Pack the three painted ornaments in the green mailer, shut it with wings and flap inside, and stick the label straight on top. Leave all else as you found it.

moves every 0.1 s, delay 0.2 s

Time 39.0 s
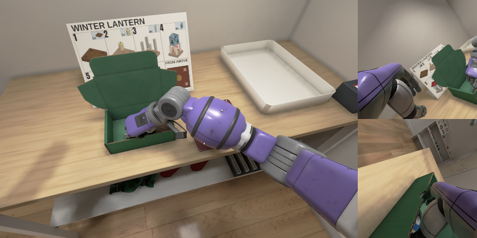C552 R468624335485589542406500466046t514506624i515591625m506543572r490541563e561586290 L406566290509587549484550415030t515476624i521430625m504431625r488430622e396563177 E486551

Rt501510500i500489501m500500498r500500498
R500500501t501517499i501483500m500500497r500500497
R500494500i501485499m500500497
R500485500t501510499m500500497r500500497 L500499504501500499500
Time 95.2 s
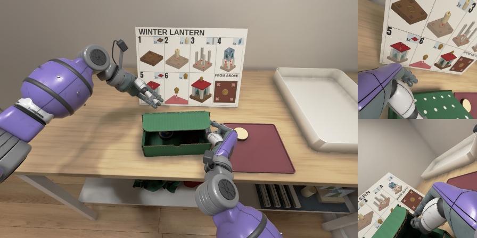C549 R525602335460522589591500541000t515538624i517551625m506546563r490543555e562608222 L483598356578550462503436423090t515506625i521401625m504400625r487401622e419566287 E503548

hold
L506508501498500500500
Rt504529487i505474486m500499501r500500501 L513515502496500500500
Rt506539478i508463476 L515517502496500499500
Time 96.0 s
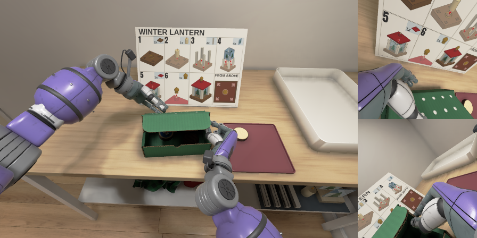C549 R525602335460522589591500541000t515538624i517551625m506545563r490543556e562608222 L489605356579547460504431427090t515506625i521401625m504400625r487401622e422569287 E503548

Rt500501500i499500500 L500501497
Rt499500500
Rt500497500i500503500
Rt499490500i499513499m500500503r500498504 L500500500499500500500
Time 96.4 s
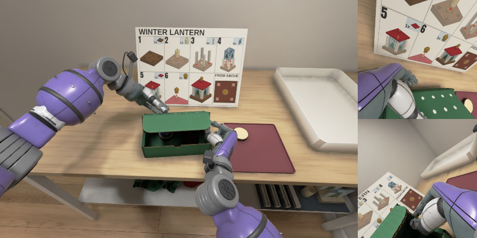C549 R525602335460523589591500541000t516536624i517553626m506546562r490543555e562608222 L489606355579547460504431428090t515506625i521401625m504400625r487401622e422569286 E503548

Rt500484499i499521498m500498506r500499505
Rt500490500i499514500m500498508r500499505 Lt500500499
Rt500497500m500499504r500499506
Rm500500505r500499505
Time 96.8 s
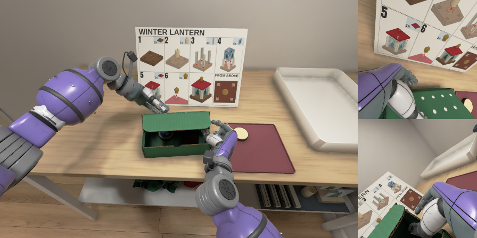C549 R525603335460523589591500541017t515524624i516568624m506544567r490542559e562608222 L489606355579546460504430428090t515506625i521401625m504400625r487401622e423569287 E503548

R500499497i500499500m500500504r500499504 L500500500501500500500
R500496485 L500500499502500500500
R500492471 L500501497503500500500t499499500
R499489465e505497473 L500501497503500500500t498499501
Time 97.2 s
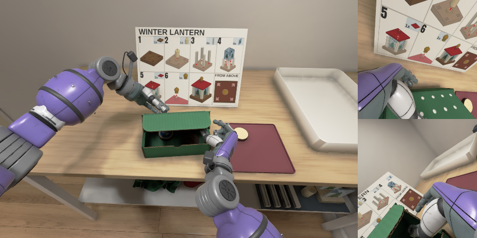C549 R525602333460523589591500541019t515524624i516571625m506544573r490540565e562608221 L489606355579546460504431428091t516506624i521401625m504400625r487401622e422569286 E503548

R496489466499500499500t500503500i500498500m500500501e504496476 L500500498503500500500
R485486470496499498500t500505500i500496500e495498482 L501501498503500500500
R474481474493497497500t500504500e486501493 L501501497503500500500
R464478477490495495500t500504499i500496499e484504512 L500501498504500500500t498498500
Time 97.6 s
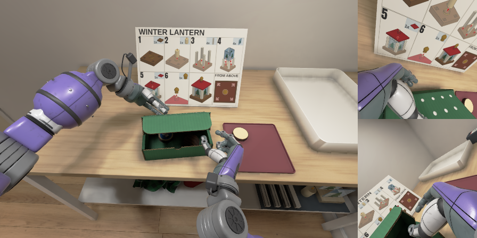C549 R524598319460525588591500541016t515525624i516570625m506543574r490540566e564606211 L489606354579548462504434425091t516506624i521401625m504400625r487401622e421570285 E503548

R458477480489494494500t501515496i502485496m500500497r500500498e481506528 L499500498
R456478483488494494500t500502500i500498500m499500500r500500501e468505528 L500501499502500501500
R459482488489494494500t501510497i501491497m500500498r500500499e457503520
R464489500493496496500t499492502i498507502m500500502r500500501e461500518
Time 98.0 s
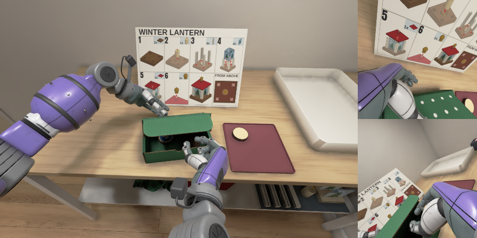C549 R508589309457541580588500548000t516536622i517559623m506544573r490540565e557608214 L489606353579550464504437422090t516506624i521401625m504400625r487401622e419571283 E503548

R469496513497498498500m500500501e474499526 Lt497498500
R473501521e488497537
R478505522e498496540
R487511515e508497531
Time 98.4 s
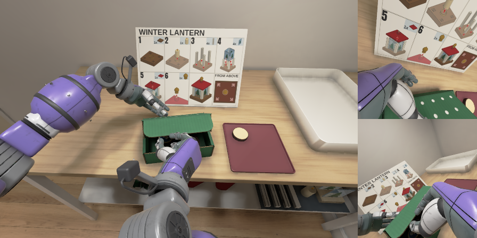C549 R493586310456550574586500551009t515530624i515564625m506543574r490540566e542608224 L489606353579550464504438422091t516506624i521401625m504400625r487401622e419571283 E503548

R495517507e515499517 Lt497498501
R500518503e514500506
R500517502e510501499
R500516503e507501497 L499500500501500500500t500499500
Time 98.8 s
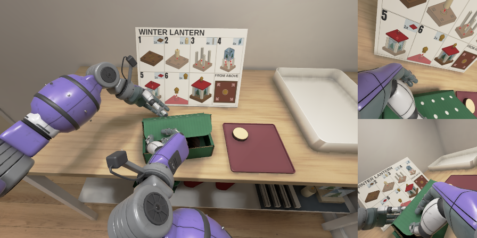C549 R488591316456550575586499551010t515529624i515564625m506544574r490540566e543607237 L489606353579550464505438422090t514505625i521401625m504400625r487401622e419571283 E503548

R500516504i499503501 L500500499503500500500t502501499
R500515505 L500501498504500500500
R500514506 L500501498504500500500
R500514508i499503500 L500500498504500500500
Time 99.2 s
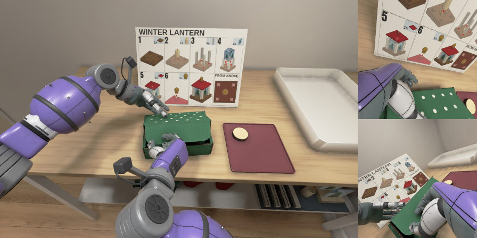C549 R488597317455550574586500552010t515528624i515564625m506544574r490540566e547607236 L489607353578552466505440420089t514504625i521401625m504400625r487401622e418572282 E503548

R499514509 L500501498504500500500e493500495
R499513509i499505501 L500502497505500500500
R499512508 L501502497506500500500
R500510505 L501503496507500500500r499504500
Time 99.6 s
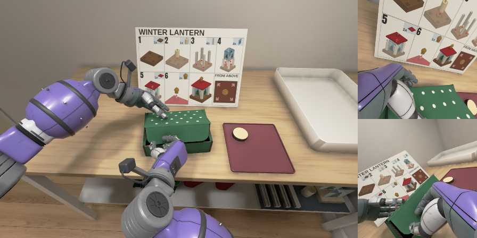C549 R488603320455550574586500552010t515528624i515563625m506544574r490540566e548607236 L489607352578554469505446416090t515506624i521401625m504400625r488398621e416572280 E503548

R500509502i499506501 L500503495508500500500
R500508500i499507501 L500504495508500500500r499505501
R500506500e504500501 L501504495508500501500
R500505500i499507501 L501504495508500501500t497500500r499506501
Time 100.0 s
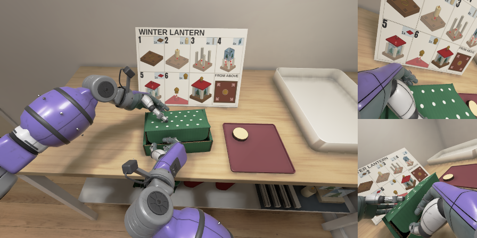C549 R488607321455550574586500552010t515528624i515563625m506543574r490540566e548607235 L489608351578557476505456410090t517505624i521401625m504400625r488397621e413574277 E503548

R500503498t500499500i499508501 L501505495507500501500t496500500
R501498487i499508501 L501505495506500500500t494500500r500506501
R501494476i499508501 L501504495506500500500t493500500
R501492469i500502501e506502483 L500504496506499501500t492499500
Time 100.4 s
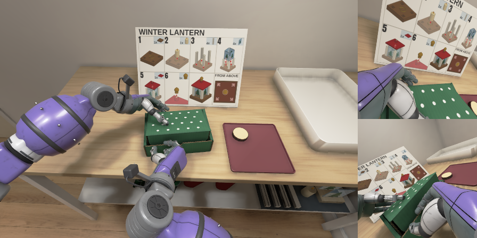C549 R488610319455550574586500552012t515528624i515566625m506544574r490540566e550607235 L489609350578560482505466406091t519506624i521401625m504400625r487400621e411576273 E503548

R501493469i500496500 L500503498505499501500
R501496482i500494499 L500503498t493497500r501500500
Ri500496499
Lr501499500
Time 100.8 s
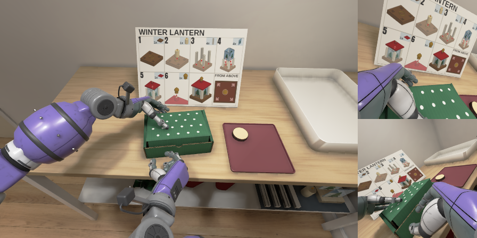C549 R489607307455550574585500552014t515527624i515570626m506543574r490540566e552608228 L490610349578562487506473404092t516507624i521401625m504400625r487403622e409577271 E503548

Lt493497500
Lr500499500
Rt500496501i500505501m500500504 Lt493497501r500498500
Rt500484502i500518502m499504521
Rt500471501i505529501m498527543
Rt501467498i506530498m499551544 Lt494497500
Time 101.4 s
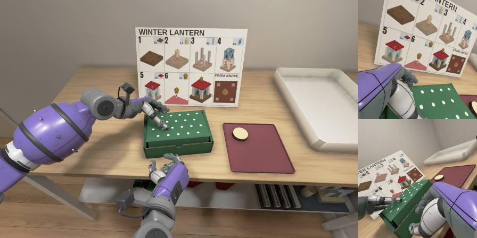C549 R489607307455550574586500552014t515527625i515568626m506543575r490540566e552608227 L490610349578561487506472404091t515506624i521401625m504400625r488401622e409577270 E503548

Rt501476496i508520496m501552526
Rm502537507
Rm501518500
Ri501501500
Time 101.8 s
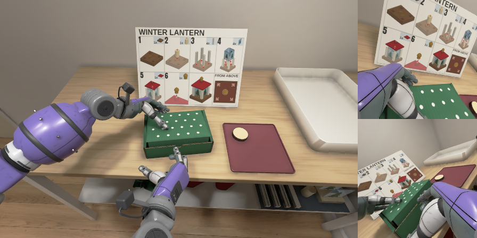C549 R489607307455550574586500552088t515492624i521602625m505589625r490540566e552608227 L490610349578562487506472404091t515506625i521401625m504400625r488400622e409577270 E503548

Rm500502500
hold
hold
hold
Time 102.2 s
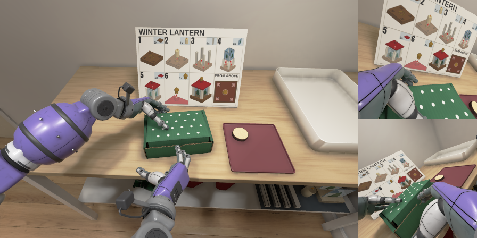C549 R489607307455550574586500552096t515488623i524606624m506606625r490540566e552608227 L490610349578561487506472404090t515506625i521401625m504400625r488400622e409577270 E503548

R523489520498497503500t500512502i500492501m500495500 L499504500504501501500t495497499
R547477540495494505500t500517502i500487501m500489500e540494524 L499505498508500501500
R556472546494494507500t500517501i500487500m500488500e545490531 L500506498509500501500
R556473544494497508500t500513500i500489500m500488500e541487529 L500505498509500500500
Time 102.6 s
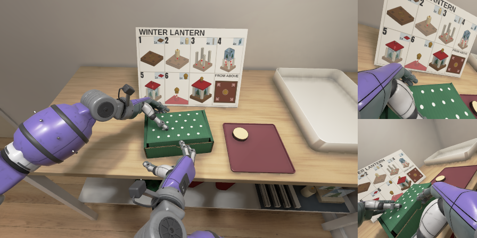C549 R496604312452550572584503554092t515494624i524600625m506603625r490540566e555608228 L490610349577562489506476403090t514505624i521401625m504400625r488400622e409578270 E503548

R556476543494498508500t499512500i500488500m500488500e540484525 L500505497509500500500
R557480540495498508500t499514500i500487500m500488500e541480521 L500505497509500501500
R559486537496497506500t500513500i500488500m500488500e544478513 L500506497508500501500t497499501
R558491533498496504500t500510500i500488500m500488500e544476505 L500505497508500501500
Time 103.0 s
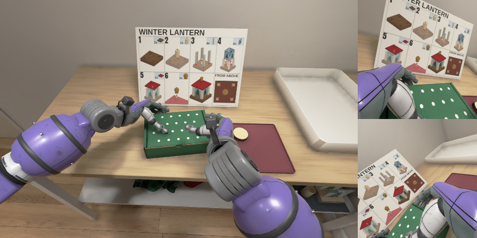C549 R520593331442550564580518558058t515512624i524583625m506587625r490540566e573603241 L490612348577564497506489401088t513504624i521401625m504400625r488400622e407580266 E503548

R559493530501495502500t500507500i500490500m500488500e545473497 L501506497t496500500
R560495526505493499500t500502500i500495500m500495500e545471490 L500504498502501501500
R559497521509490496500t500502500i500497500m500495500 L490493498502503501500t493501499
R559499516512488492500t501504499i500497499m500498499 L479479498503505501500t495499499i500503500m500503500r500502500
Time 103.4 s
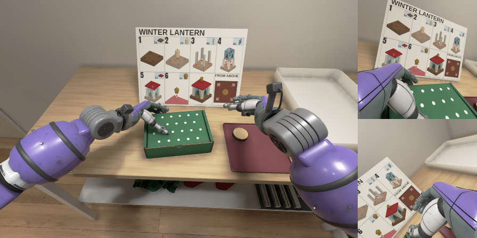C549 R545588346435548560574522563031t515525625i524569625m506571625r490540566e593592244 L489612347577564502506496400088t518504625i521401625m504400625r488400622e407581263 E503548

R558500511516487489500t501514496i499492498m500493497r500500498 L474470497505509502500t500493500i500508500m500508500r500507500
R558501506519486486500t500502500i500499500m500499500r500500501 L476471494507512505500t503489500i500512500m500512500r500511500
R558503500521487484500t500508498i499497499m500496499r500500499 L480476491512517508500t502488500i500511500m500512500r500511500
R557504495522489484500t499493502i500504501m500501502r500500501 L484482487516521509500t501489500i500511500m500512500r500511500
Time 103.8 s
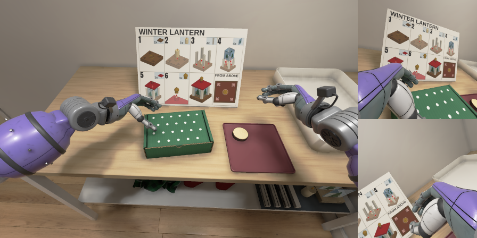C549 R570587352430545556562499578017t516533622i523563624m506566624r490540565e611577236 L481603345575566498495502400078t513499624i521407626m504406625r488405622e399573262 E503548

R557505489522491483500 L485484484518523510500t500489500i500512500m500512500r500511500
R555504484521493482500 L487486483519524510500t500489500i500512500m500512500r500512500
R553506478519497482500 L488488483518524510500t500491500i500512500m500512500r500512500
R553507473517501482500e500504482 L487489484518524509500t500491500i500506500m500505500r500505500
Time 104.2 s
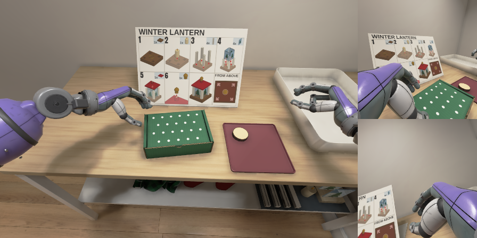C549 R595588349433543560544459580024t515528624i523567625m506567626r490540566e622559231 L473595339563578494464522409048t515485624i521422626m504422625r488420622e392564260 E503548

R550508470514506483500e499505479 L488490485515522508500t500498500i500504500m500504500r500505500
R550509467513510483500 L488490486514520507500t500497500
R551509462512513482500 L489491487513519506500t501497499i500504499
R549511459510514481500 L490493488512518506500t501488497i500508498m500504499
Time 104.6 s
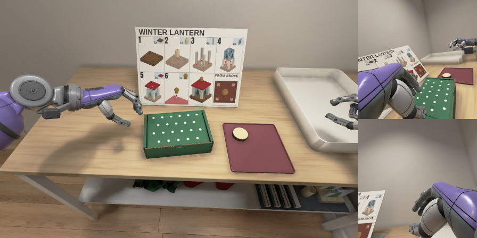C549 R619591338448544573532430564025t514527624i523567625m506567626r490540566e623558225 L467591332550587496433535435031t515477625i521431626m504430625r488429622e389562257 E503548

R549512456510515480500 L490493490512517506500t500499500i500499500m500501500
R549512455510515479500 L490493491512516506500i500497501
R550513453511514476500 L490493492512516507500
R546513455510511476500 L491494492513516508500
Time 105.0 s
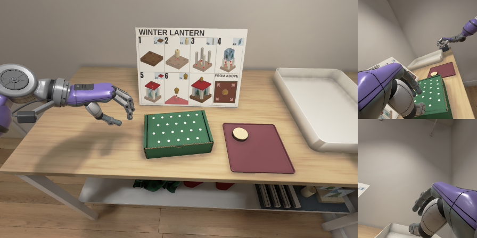C549 R642595321478542588520414546025t514527624i523567625m506567626r490540566e622559213 L463588328541591501416539462023t515471623i521434625m504433625r488431622e388560256 E503548

R528509472506507485500 L492495493513516508500
R508504491 L492496494513516509500
L492497495514516510500e498492503
L493497496515516510500
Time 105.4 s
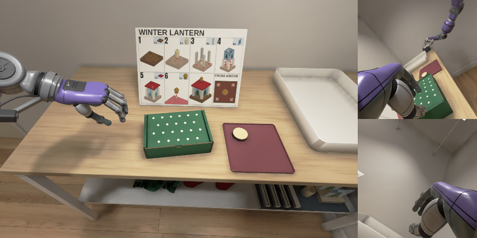C549 R658598306500535594500406535025t514527624i523567625m506567626r490540566e618566210 L458585325532594511406533491027t515474624i521432626m504432625r488431622e387558256 E503548

L493497496514516511500
L493497496513515511500
L493497497512515510500
L494498497511514509500
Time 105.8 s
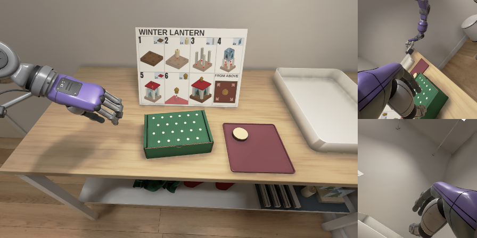C549 R658598306501535594500406535025t514527624i523567625m506567626r490540566e618566209 L455584323521595525403516520027t515474624i521432626m504432625r488431622e386555257 E503548

L496499498507509506500
hold
hold
hold
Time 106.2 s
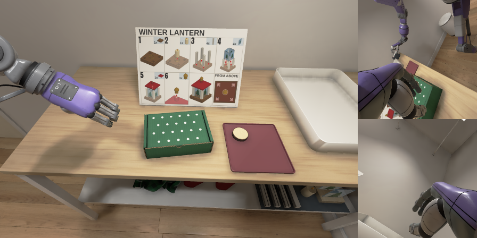C549 R658598306501535594500406535025t514527624i523567625m506567626r490540566e618566209 L452583323516593534407502536027t515474624i521432626m504432625r488431622e386554258 E503548

hold
R501500500
hold
R501499501
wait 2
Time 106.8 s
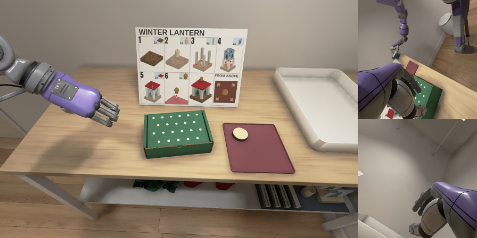C549 R658598306501535594500406535025t514527624i523567625m506567626r490540566e618566209 L452583323516593534407502536027t515474624i521432626m504432625r488431622e386554258 E503548

hold
B500498499
B502494497
B504489494
B505483490
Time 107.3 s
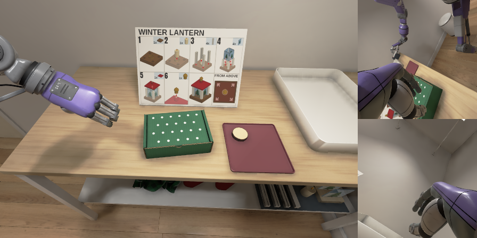C549 R659598306501535594500406535025t514527624i523567625m506567626r490540566e618566210 L453583323516593534407503536027t515474624i521432626m504432625r488431622e386554258 E503548

R501501500 B506477487
R501501499501500500500 B507472484
B508469482
B509466481
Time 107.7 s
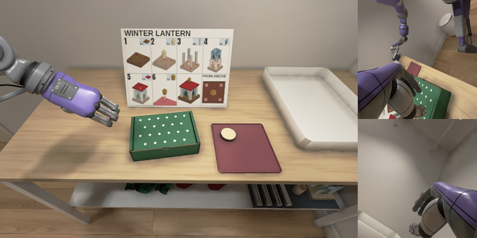C549 R659598306501535594500406535025t514527624i523567625m506567626r490540566e617566210 L452583323516593534407503536027t515474624i521432626m504432625r488431622e384554257 E503548

B510465480
B510464480
B510465480
B509468482
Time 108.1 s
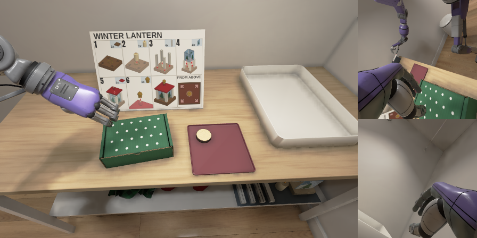C549 R659598306501534594500406534025t514527624i523567625m506567626r490540566e616566210 L452583323516593534407503536027t515474624i521432626m504432625r488431622e384554256 E503548

B508470483
B507474485
B506478487
B504484491
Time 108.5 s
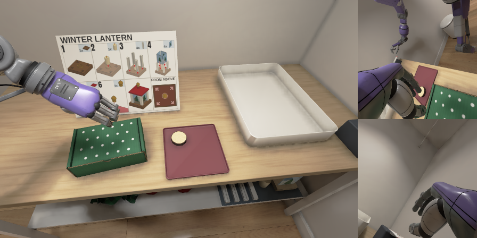C549 R658598306501534594500406534025t514527624i523567625m506567626r490540566e617566210 L452583323516593534407502536027t515474624i521432626m504432625r488431622e384554257 E503548

B503490495
hold
hold
hold
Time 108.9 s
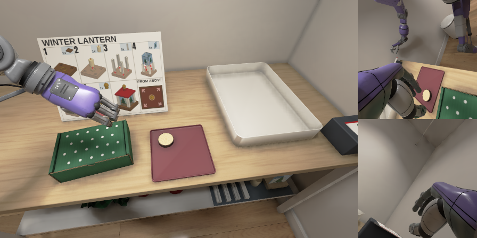C549 R658598306501534594500406534025t514527624i523567625m506567626r490540566e618566210 L452583323515593534407502536027t515474624i521432626m504432625r488431622e385554258 E503548

hold
hold
E498499
E484496
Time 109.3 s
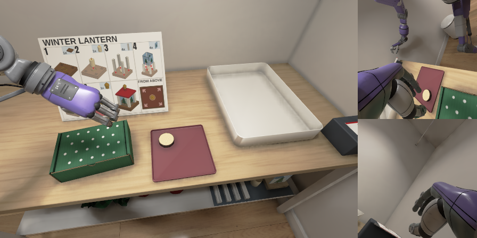C549 R659598306501534594500406534025t514527624i523567625m506567626r490540566e618566210 L452583323516593534407503536027t515474624i521432626m504432625r488431622e386554258 E503548

E456489
E421482
E390475
E369470
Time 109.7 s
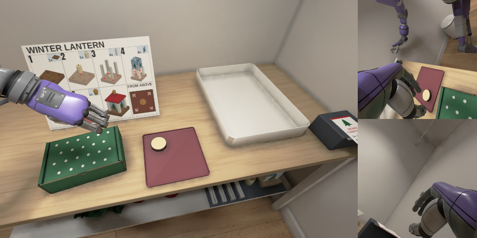C547 R650599321491534594497406534025t514527624i523567625m506567626r490540566e620567221 L443583317512593536404503526027t515474624i521432626m504432625r488431622e384554246 E497547

E362468
E370470
E390475
E422482
